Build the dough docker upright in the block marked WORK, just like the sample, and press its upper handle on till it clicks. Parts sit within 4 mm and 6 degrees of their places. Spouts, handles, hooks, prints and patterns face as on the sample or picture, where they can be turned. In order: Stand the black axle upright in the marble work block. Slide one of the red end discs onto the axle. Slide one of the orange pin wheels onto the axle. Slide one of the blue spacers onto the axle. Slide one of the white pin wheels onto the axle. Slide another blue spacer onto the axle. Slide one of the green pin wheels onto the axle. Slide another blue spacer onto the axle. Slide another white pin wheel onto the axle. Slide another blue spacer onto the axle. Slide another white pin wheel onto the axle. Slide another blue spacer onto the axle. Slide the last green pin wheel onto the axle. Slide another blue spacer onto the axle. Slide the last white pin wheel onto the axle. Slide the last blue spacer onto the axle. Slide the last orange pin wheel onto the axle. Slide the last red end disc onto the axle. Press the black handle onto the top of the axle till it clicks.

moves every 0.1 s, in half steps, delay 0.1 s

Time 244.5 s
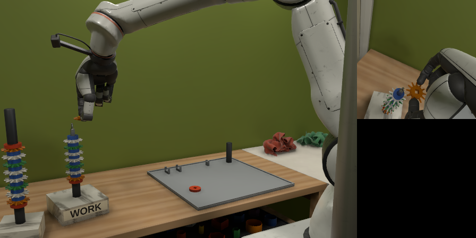C511 R432545490485599499466496594022t524537655i524597657m509563594r486559584l469558576e554468425

R471500490
R479502489501500502500
R488504491
R496506495
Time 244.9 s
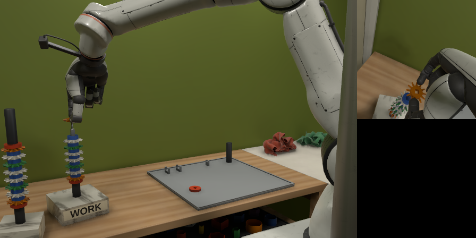C511 R426546488484599499466495594022t524537655i524597657m509563594r486559584l469558576e550470425

R502508499
R503512500
R504514499
R503514500
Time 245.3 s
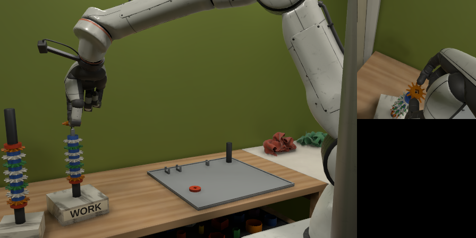C511 R426548488483599499466495594022t524537655i524597657m509563594r486559584l469558576e549470425

R503512500
R503512500
R503512500
hold
